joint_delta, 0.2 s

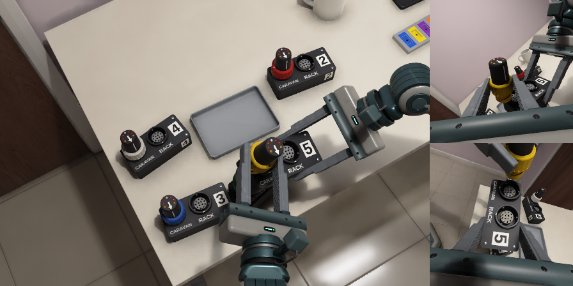R joints -38 47 38 133 -97 58 -44, 416 -414 164, 65 46 -61, 70 -68 22, 70. L joints 28 -10 -57 113 22 -56 160, 458 -349 278, 32 -92 -21, -90 -23 -38, 49. Torso joints 725. Camera 361 -11 1095, 20 -37 -91, -93 -36 -6

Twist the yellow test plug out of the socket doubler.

R456530555410604560388490 L526491526456553490500490
